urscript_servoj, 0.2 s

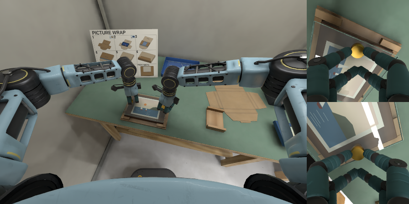R joints 96 25 -113 99 92 -69 111, 444 -68 65, 0 0 -100, 78 -62 0, 16, tips 17 -16 130, 19 16 130, -19 5 126, -19 -5 126. L joints 85 30 -100 88 86 -78 -111, 501 111 65, -1 0 -100, 99 17 -1, 16, tips 19 15 130, 19 -17 130, -19 -5 126, -19 5 126. Torso joints 773. Base. Head 0 55. Camera 128 1 582, 57 0 -82, 0 -100 0
servoj([1.6739, 0.4406, -1.9785, 1.7342, 1.6060, -1.2018, 1.9366]) # right
rq_move(218) # right
set_thumb([0.017, -0.016, 0.130]) # right
set_index([0.019, 0.016, 0.130]) # right
set_middle([-0.019, 0.005, 0.126]) # right
set_ring([-0.019, -0.005, 0.126]) # right
servoj([1.4856, 0.5243, -1.7456, 1.5360, 1.5036, -1.3534, -1.9430]) # left
rq_move(218) # left
set_thumb([0.019, 0.015, 0.130]) # left
set_index([0.019, -0.017, 0.130]) # left
set_middle([-0.019, -0.005, 0.126]) # left
set_ring([-0.019, 0.005, 0.126]) # left
set_torso([0.773])
set_base([0.000, 0.000, 0.0000])
set_head([0.0012, 0.9610])

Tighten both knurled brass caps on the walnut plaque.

servoj([1.6755, 0.4429, -1.9775, 1.7352, 1.6065, -1.2022, 1.9403]) # right
rq_move(217) # right
set_thumb([0.017, -0.018, 0.130]) # right
set_index([0.019, 0.018, 0.130]) # right
set_middle([-0.019, 0.007, 0.126]) # right
set_ring([-0.019, -0.007, 0.126]) # right
servoj([1.4876, 0.5239, -1.7460, 1.5380, 1.5036, -1.3562, -1.9493]) # left
rq_move(215) # left
set_thumb([0.019, 0.017, 0.130]) # left
set_index([0.019, -0.019, 0.130]) # left
set_middle([-0.019, -0.007, 0.126]) # left
set_ring([-0.019, 0.007, 0.126]) # left
set_base([0.000, 0.000, -0.0001])
set_head([0.0016, 0.9589])
